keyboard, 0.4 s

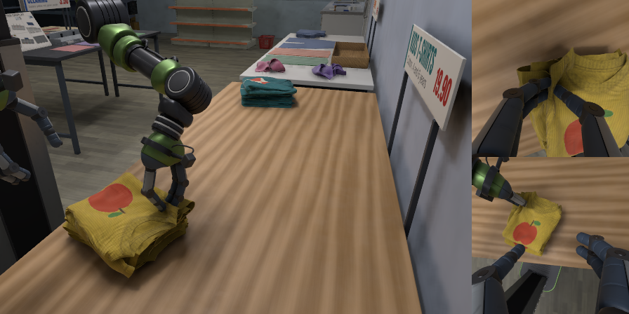R -325 257 512, 43 90 6, -16 14 -98, 80, tips 0 -49 146, 12 48 146, -12 48 147. L -142 415 613, 0 100 -9, -70 -6 -71, 3, tips 0 13 147, 12 -7 148, -12 -9 148. Base. Camera 504, 0 45 89, 100 0 0

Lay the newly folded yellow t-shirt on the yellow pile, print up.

R> x1 L> w1 x3 thumb 0 -30 -22 index 0 26 -17 middle 0 26 -15
